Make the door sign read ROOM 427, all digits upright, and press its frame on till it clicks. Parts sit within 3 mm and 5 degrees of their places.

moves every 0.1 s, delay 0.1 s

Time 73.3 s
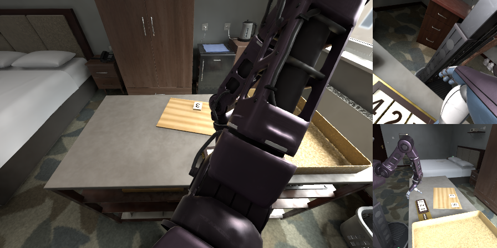C546 R537609320511596525511524404080t513476595i518603596m503603597r489604593l476600576e546501315 E439546

hold
hold
hold
hold
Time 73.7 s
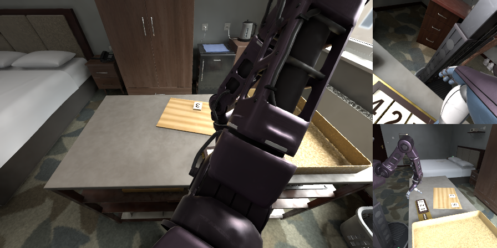C546 R537609320511596525511524404080t513476595i518603596m503603597r489604593l476600576e546501315 E439546

hold
hold
hold
hold
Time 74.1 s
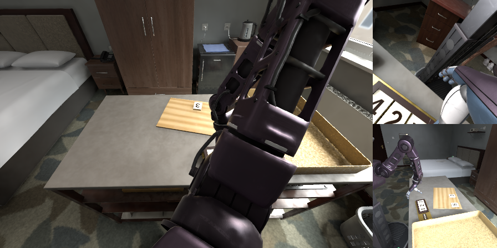C546 R537609320511596525511524404080t513476595i518603596m503603597r489604593l476600576e546501315 E439546

done
